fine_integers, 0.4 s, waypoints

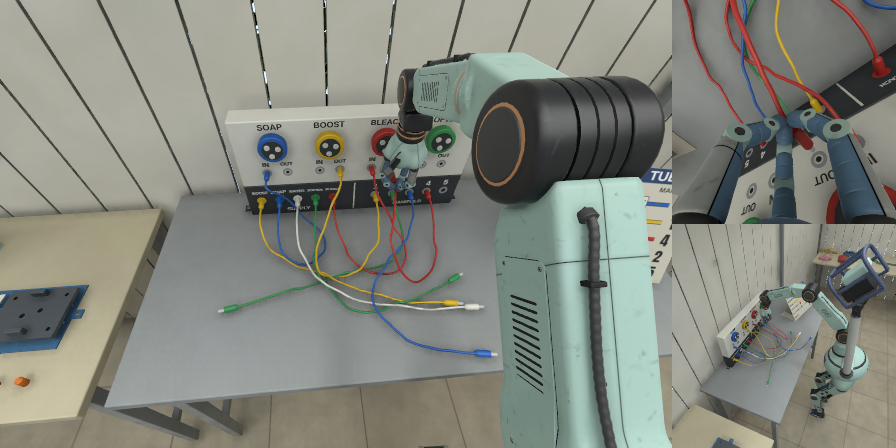R 605 -11 170, 8 0 -100, 93 36 8, 0, tips 0 -6 147, 12 5 146, -5 3 147. Base. Head -6 49. Camera 50 202 676, 66 -7 -75, -10 -99 0
60483,-1115,16990,17305,25360,680,44,0,-553,14652,1199,539,14629,-488,345,14698,0,0,0,-1020,8509

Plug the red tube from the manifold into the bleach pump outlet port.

61115,-1150,16521,17243,25332,718,1270,0,1144,13631,-996,-567,13217,1638,-941,13050,-6,39,-1,-1029,8508
